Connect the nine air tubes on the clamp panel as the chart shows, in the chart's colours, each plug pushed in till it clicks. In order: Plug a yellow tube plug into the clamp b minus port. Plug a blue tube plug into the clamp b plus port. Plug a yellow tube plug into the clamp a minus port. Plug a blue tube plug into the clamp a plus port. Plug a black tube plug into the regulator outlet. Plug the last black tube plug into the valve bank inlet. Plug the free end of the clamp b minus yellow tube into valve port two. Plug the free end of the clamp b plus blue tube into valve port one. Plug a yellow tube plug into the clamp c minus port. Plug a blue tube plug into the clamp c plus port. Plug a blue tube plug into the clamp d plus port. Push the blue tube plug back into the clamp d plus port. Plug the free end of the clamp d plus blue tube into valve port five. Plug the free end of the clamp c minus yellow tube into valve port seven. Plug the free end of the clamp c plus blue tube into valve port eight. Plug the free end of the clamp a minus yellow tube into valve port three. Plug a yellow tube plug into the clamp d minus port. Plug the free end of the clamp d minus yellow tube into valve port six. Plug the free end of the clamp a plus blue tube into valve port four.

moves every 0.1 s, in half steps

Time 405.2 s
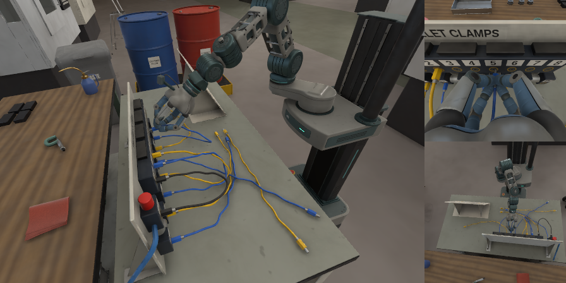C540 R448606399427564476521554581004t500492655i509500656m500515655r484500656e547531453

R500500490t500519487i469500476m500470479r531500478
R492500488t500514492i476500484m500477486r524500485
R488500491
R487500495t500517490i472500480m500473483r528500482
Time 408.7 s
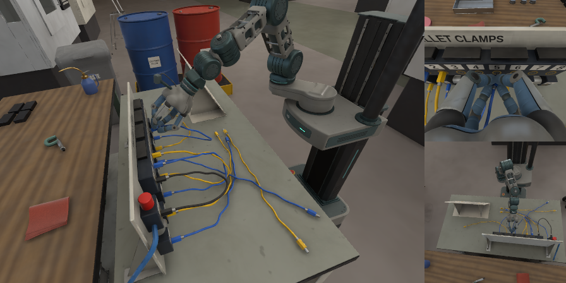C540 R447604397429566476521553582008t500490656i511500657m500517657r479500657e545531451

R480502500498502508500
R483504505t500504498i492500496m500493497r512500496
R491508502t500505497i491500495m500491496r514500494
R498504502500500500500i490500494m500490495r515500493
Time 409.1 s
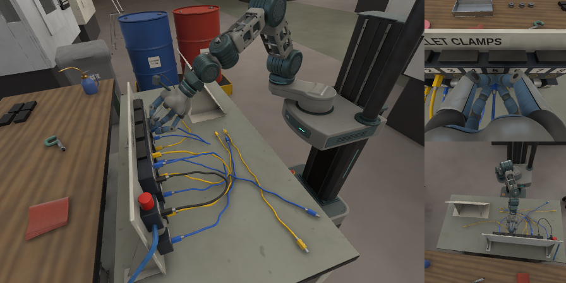C540 R445604397427564476520554581008t500490656i510500656m500517657r478500658e544532451

R499502504t500506497i489500494m500489495r516500493
R499504504499502506500t500507496i488500493m500488494r517500492
R500504502496502509500i487500492m500487493r518500491
R498500502500500498500t500508496i486500492m500486493r519500491
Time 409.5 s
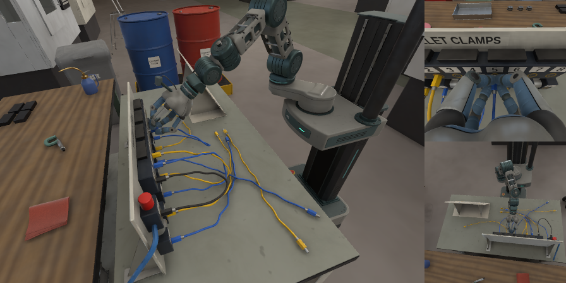C540 R445605398425561476519556581007t500491656i510500656m500517656r479500658e545532451

R496494499505500487500t500508495i485500491m500485492r521500490
Rt500509495i484500490m500484491r522500489
R498500500500500500500t500510495i483500490m500483491r523500489
R504502503t500510494i482500489m500481490r524500488
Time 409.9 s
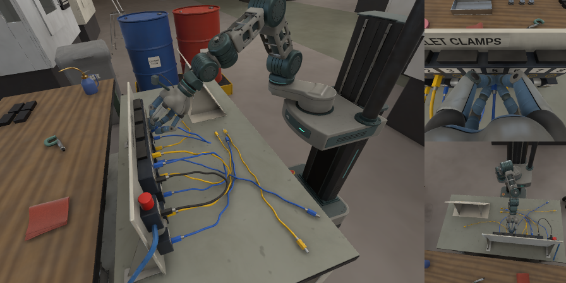C540 R445605398428565476522554581006t500491655i510500656m500516656r479500658e544532451

R507502504499500504500t500511494i481500488m500480489r525500487
R507500504t500512493i480500487m500480488r526500485
R505500503500500500500i479500487m500479488r527500485
Rt500509495i484500491m500484492r522500489
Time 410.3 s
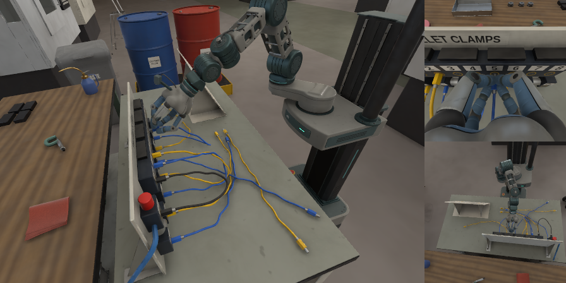C540 R446605398427564476521554581006t500491655i509500656m500516656r479500658e545531451

Rm500485492r521500489
hold
Rt500511494i480500488m500480489r525500487
Rt500514492i477500485m500477486r529500484
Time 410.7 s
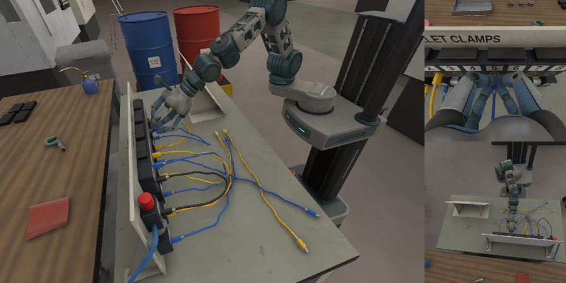C540 R446605398427564476521554581006t500491655i509500656m500516656r479500658e545531451

Rt500516490i474500481m500473483r532500480
Rt500515490i474500482m500474484r531500481
Rt500511493i480500486m500479487r527500485
R498500500t500497498i497500495m500493495r513500493
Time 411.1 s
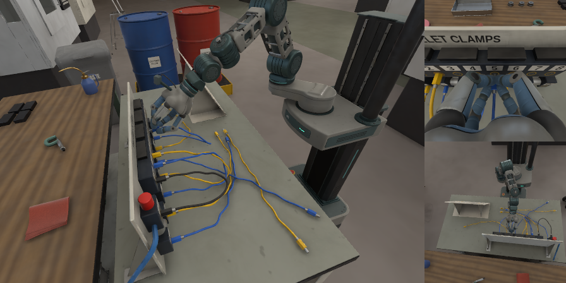C540 R446605398427564476521554581005t500491655i509500656m500516656r479500658e545531451

Rt500485502i513500501m500507501r498500499
R500500500t500483502i517500502m500510501r495500499
R504500501t500487503m500510502r495500500
Rm500507501r496500500
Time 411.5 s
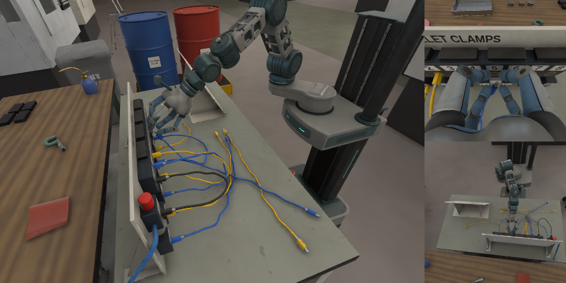C540 R446605398427564476521554581033t500474657i525500657m500526657r474500658e545531451

R506496501m500502501r498500500
R506492501r500500499
R511486504m500499500r501500500
R515480505
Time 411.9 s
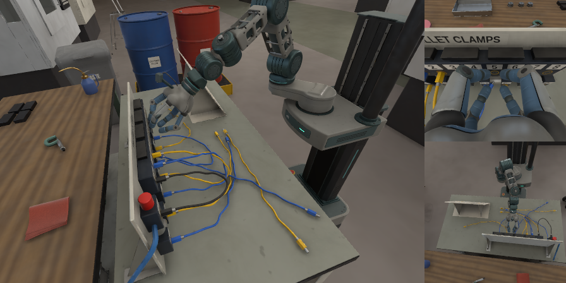C540 R448603399427564476521554581035t500474658i527500657m500527658r474500657e546530452

R523470507
R529460508
R532460511500500498500
R536468512501500496500
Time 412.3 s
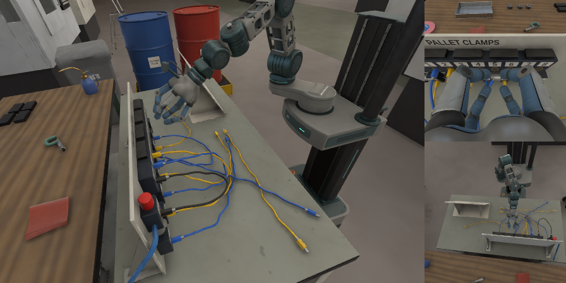C540 R453596400427564476521554581034t500474658i527500657m500527658r474500657e552526456

R540470513501500496500
R548468514503500495500
R544470513
R531480509501500496500
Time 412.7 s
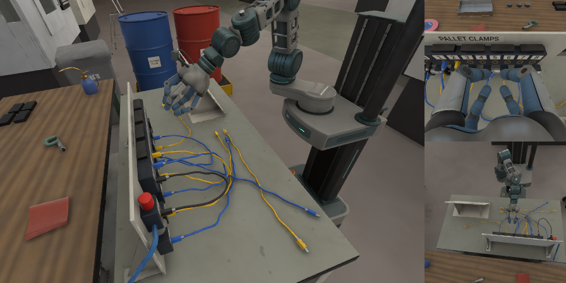C540 R463589403429566477522553582034t500474658i527500657m500527658r474500657e560523462

R515490505
R510494502
R506494501
hold
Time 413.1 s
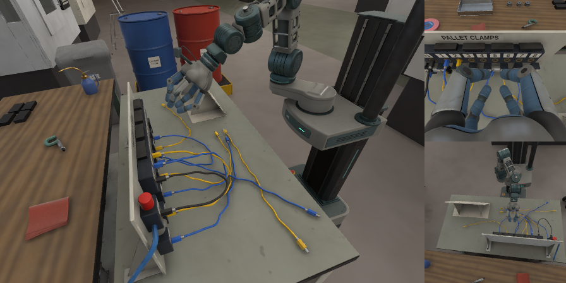C540 R465587404430567477523553582034t500474658i527500657m500527658r474500657e562522464

R500500500
hold
hold
R527506506500498498500t500501499i499500499m500497499r502500499
R555516512503496496500t500506498i492500497m500490496r509500497
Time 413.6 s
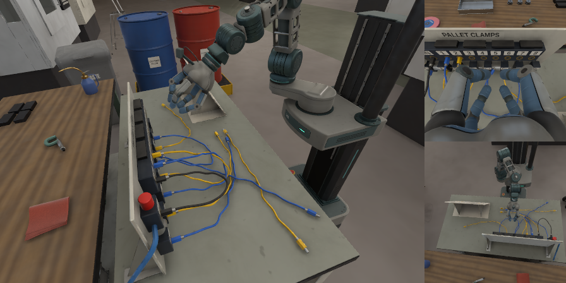C540 R469589405431568476523552582032t500475657i526500657m500526657r475500657e563522465

R578524518503496496500t500502500i497500500m500497500r502500500
R586530518501496494500t500506498i491500497m500491496r509500496
R583540515501494494500t500498501i503500501m500502501r498500501
R575550514504492493500t500498501i503500501m500503501
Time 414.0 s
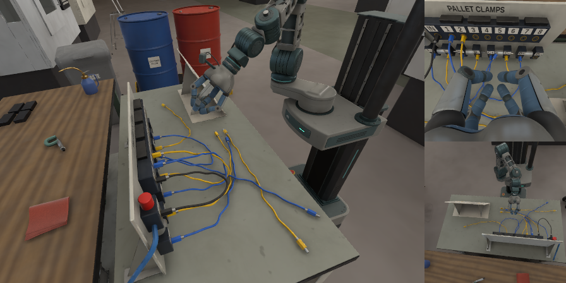C540 R486596408433570474521550584023t500478656i521500656m500520656r480500656e571520472

R563558509504492493500i504500502e522502511
R552564505502492492500r497500501
R546568504502492492500m500501501
R539572500504490493500
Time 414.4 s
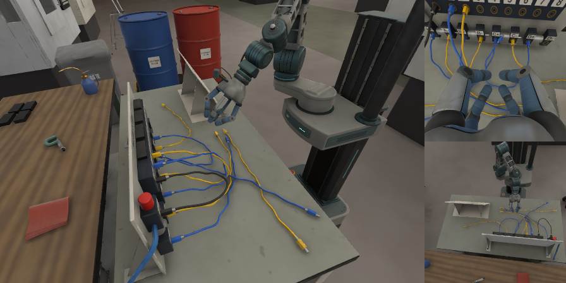C540 R497609409438574472518548586029t500476657i524500657m500524657r476500657e574520473

R535574499504490493500
R535570499504492493500
R529558500503494495500
R523544499501494496500
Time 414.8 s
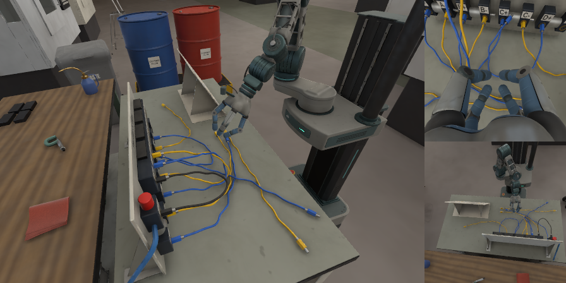C540 R503623409443577471515545588029t500476657i524500657m500524658r476500657e571522468

R514526501
R506512501
R502506500
hold
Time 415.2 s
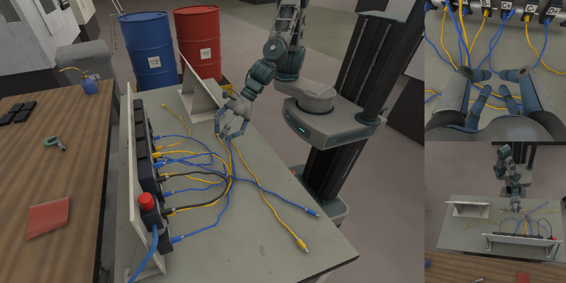C540 R505626409444577470515545588029t500476657i524500657m500524658r476500657e570522466

hold
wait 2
R484520487502492498500t500502499i497500499m500496499r502500499
R467540475502482498500t500505498i492500497m500491496r507500497
R456554466500478500500t500502499i497500499m500497499r502500499
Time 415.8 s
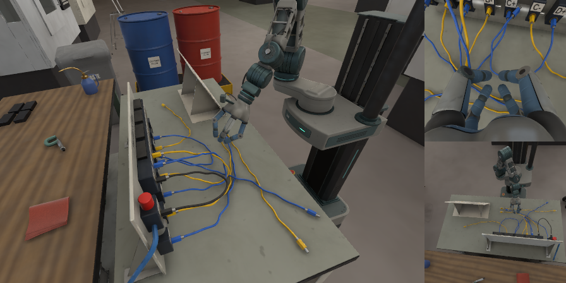C540 R502630406446578468510544589023t500478656i521500656m500520656r478500656e566524462

R456554466498478500500t500504498i494500497m500494497r507500497
R463552472500482500500t500498502i504500502m500505502r497500502
R468548475500486500500
R481540482498490500500
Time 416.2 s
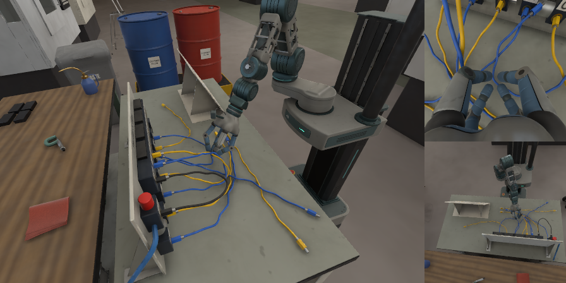C540 R494641400451578461498544590023t500478657i521500657m500520656r479500656e554530454

R488534487t500499500
R492532490
R494532489
R492526490
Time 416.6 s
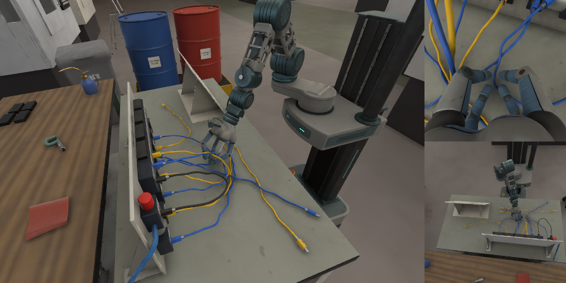C540 R492648397452578459497545589026t500477657i523500657m500523657r478500657e548535449

R488520489500502500500
R486512487500506500500
R486508487
R491504492
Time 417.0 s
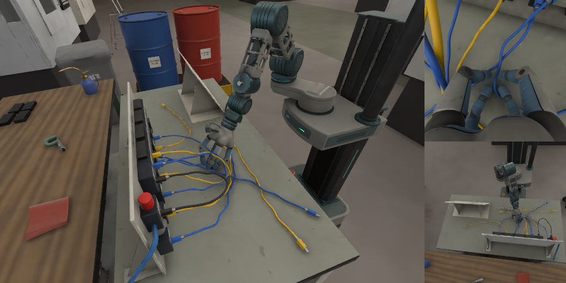C540 R489651395451578461499545589026t500477657i523500657m500523657r478500657e546538446

R496502497500502500500
hold
hold
hold
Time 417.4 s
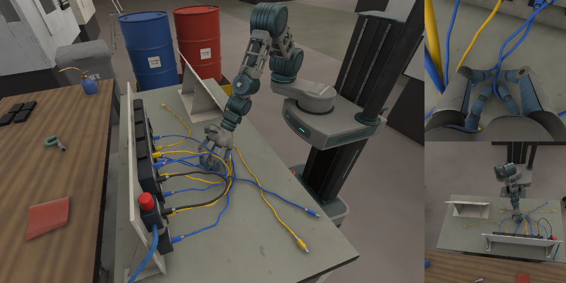C540 R488652394451578461500545589026t500477657i523500657m500523657r478500657e546538445

Rt500510500i490500500m500490500r510500500
R500502500t500503499i495500498m500495498r504500498
R500504500t500503500i496500500m500497500r503500500
Rt500504500i495500500m500496500r504500500e504504503
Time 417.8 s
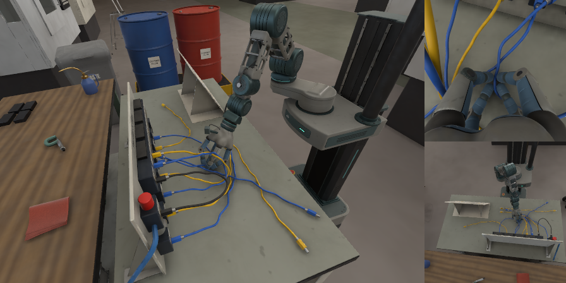C540 R488652394451578461500545589016t500482657i517500657m500517657r482500657e545538445

Rt500504501i497500501m500497501r503500501
R500500502t500504500i496500500m500496500r504500500
Rt500505498i493500497m500494497r506500497
Rt500510495i485500493m500486493r514500493
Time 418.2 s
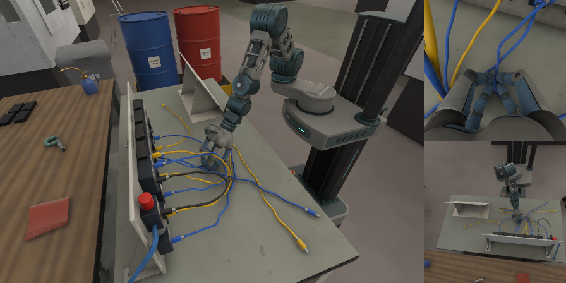C540 R488652394451578461500545589011t500485658i515500658m500515657r484500658e546539445

Rt500513493i480500489m500481490r519500490
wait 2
Rm500484491
hold
R502494502i484500491m500485492
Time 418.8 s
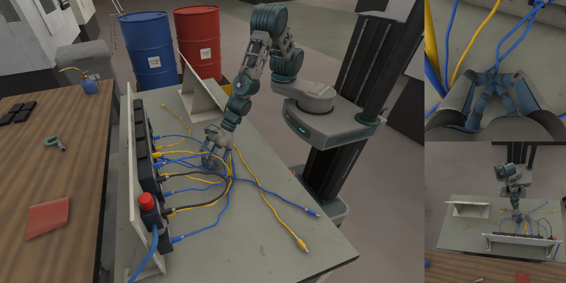C540 R488652394451578461500545589008t500486658i513500657m500513657r485500657e546539445

R503480507r516500492
R505466513
R508460520
R509460524
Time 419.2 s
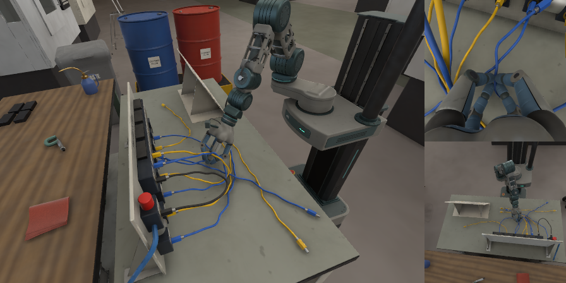C540 R489646397451578461500545589008t500486658i513500657m500513657r485500657e549535450

R509462524
R508472520
R504486509
hold
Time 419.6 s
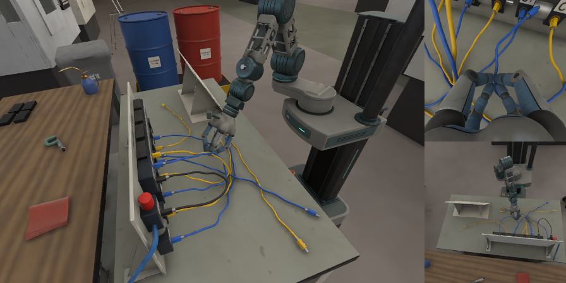C540 R491640401451578461500545589008t500486658i513500657m500513657r485500657e553531455

hold
hold
hold
hold
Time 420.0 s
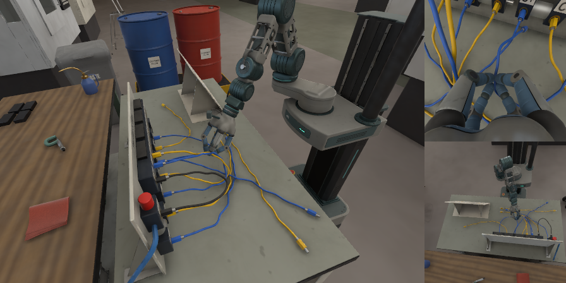C540 R491640401451578461500545589008t500486658i513500657m500513657r485500657e553531455

hold
hold
hold
hold
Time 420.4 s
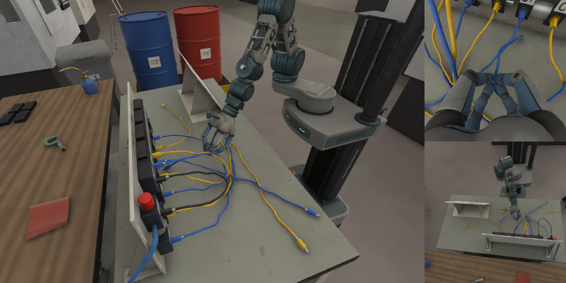C540 R491640401451578461500545589008t500486658i513500657m500513657r485500657e553531455

hold
hold
hold
hold
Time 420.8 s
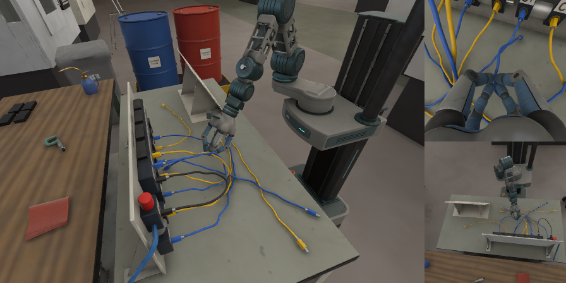C540 R491640401451578461500545589008t500486658i513500657m500513657r485500657e553531455

hold
hold
hold
R508486518500496500500
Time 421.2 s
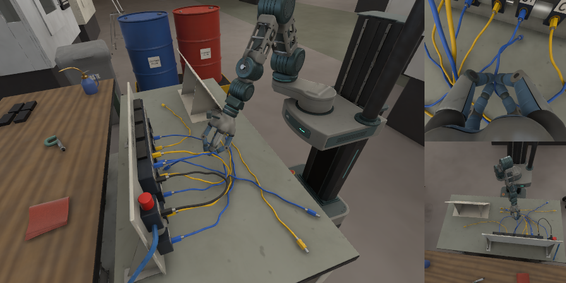C540 R491640401451578461500545589008t500486658i513500657m500513657r485500657e553531455

R518474539500490500500
R525468548500488500500
R525472546500486500500
R530482543500482500500
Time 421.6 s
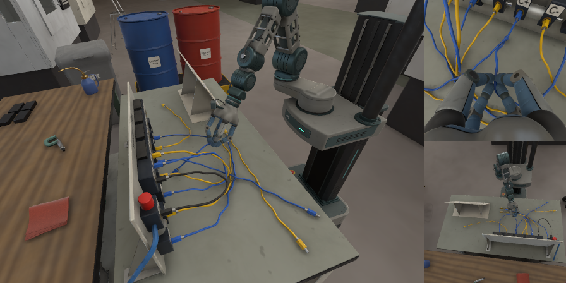C540 R495635409454578457492544589008t500486657i513500657m500513657r486500657e559526465

R536488540500480500500
R538494534500478500500
R537500528500476498500
R535502528500476498500
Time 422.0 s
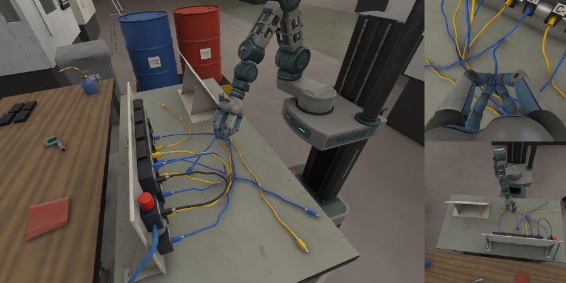C540 R503633417461578451478544587008t500486657i513500657m500513657r486500657e563525474

R537502528500478500500r516500491
R537502528498478500500
R537502526498478498500
R533502525500478498500i483500490m500484491
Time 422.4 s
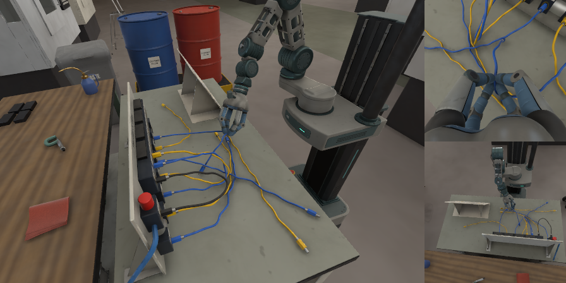C540 R511633422469578445465544582008t500487657i513500658m500513657r486500657e565524480

R530500523500480500500r517500491e513506525
R519502514
hold
hold
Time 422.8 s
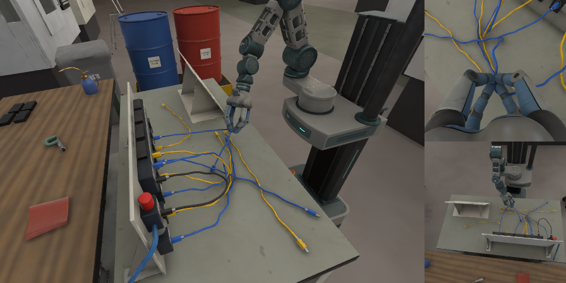C540 R516634426474578443458544579008t500487657i513500658m500513657r486500657e567525483

hold
hold
hold
hold
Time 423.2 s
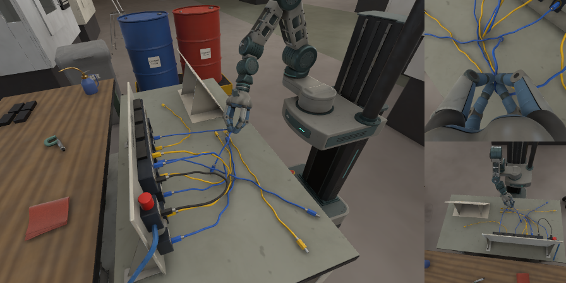C540 R516634425474578443458544579008t500487657i513500658m500513657r486500657e567525483

hold
R512498502500492500500
R524498503500486500500
R530496502500484500500e512504511
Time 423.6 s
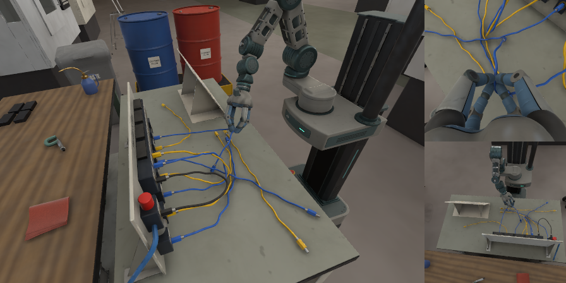C540 R517634426476578442455544577008t500487657i513500658m500513657r486500657e568525484

R531496500500484498500e512502509
R530498502500484498500e509500508
R532498503500484500500e507498508
R536498503500484498500e507498506
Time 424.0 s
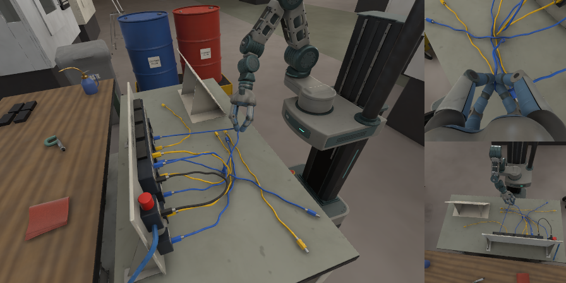C540 R523633426483578439445544571008t500487657i513500658m500514657r486500657e570525485

R541498500501482496500t500511494i482500490e507498506
R545500501499482496500m500483490e507500508
R541498500498484498500e507498504
R529498496500486498500e508498500
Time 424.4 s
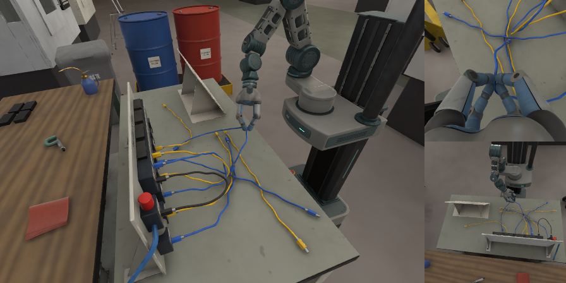C540 R531632426491578437437544563007t500487657i513500658m500513657r486500657e571525486

R525500489500484498500m500483491r517500491e505504497
R524500483500484500500t500512494e501506494
R523502476500484500500e496506489
R521504470500484500500
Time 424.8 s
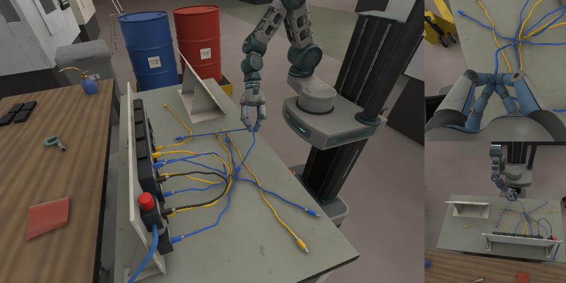C540 R536632423499578437430544556007t500487657i513500658m500513657r486500657e572526485

R522504466500482500500t500511494
R522504464500482500500i483500490m500484491r516500491
R520504463500484500500
R520502465498486500500r516500492
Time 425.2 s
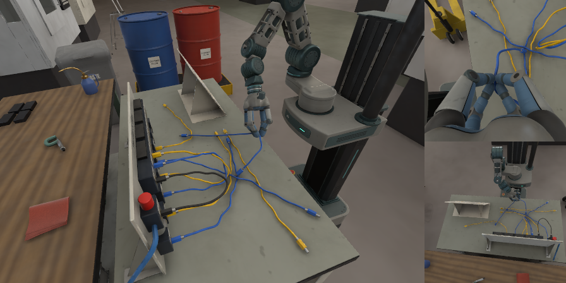C540 R541633415507578438423544547007t500487657i513500658m500513657r486500657e569526481

R519502469498486500500
R512502480500490500500
hold
Rm500485492
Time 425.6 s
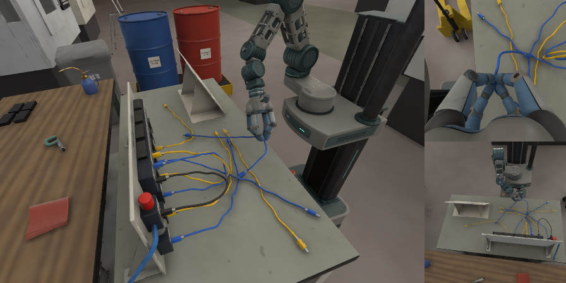C540 R544634411511578438420544541007t500487657i513500658m500513657r486500657e567527478

hold
Rr515500492
hold
R498490502500496500500t500510495i484500491
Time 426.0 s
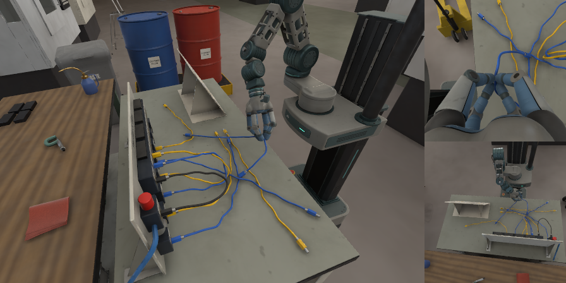C540 R544634411511578438420544541008t500487657i513500658m500513657r486500657e567527478

R493470503500488500500
R491456502500482500500
R492452500500480500500
R491456504500480500500
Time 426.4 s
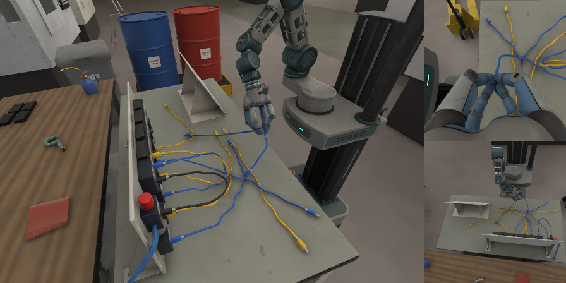C540 R542625412519578440416544531008t500487657i513500658m500513657r486500657e568525480

R491464512500480500500
R492472521500480498500
R490480527500480498500
R492484529500482500500
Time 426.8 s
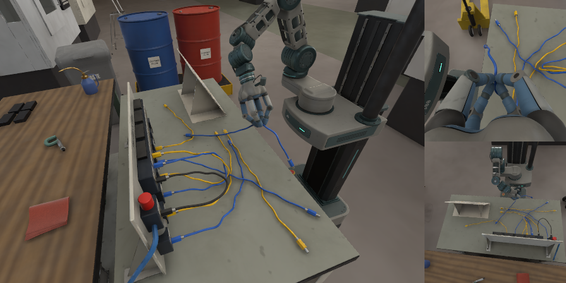C540 R541619417527578444412544519008t500487657i513500658m500513657r486500657e566525482

R493486531500482500500
R495490523500486500500
hold
R500500502
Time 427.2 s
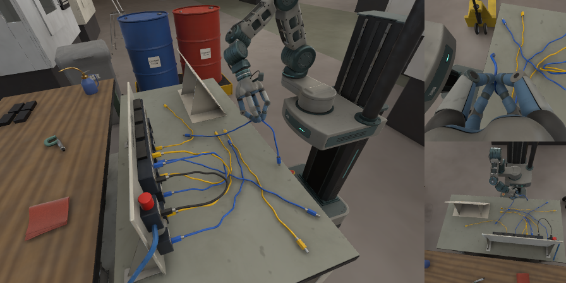C540 R540617420531578446411544512007t500487657i513500658m500513657r486500657e564525483

hold
R500500500
hold
hold
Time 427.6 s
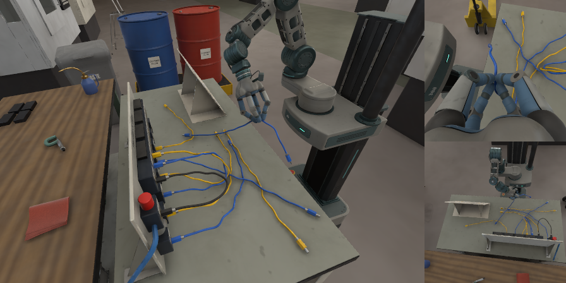C540 R540617420531578446411544512008t500487657i513500658m500513657r486500657e564525483

hold
hold
hold
hold
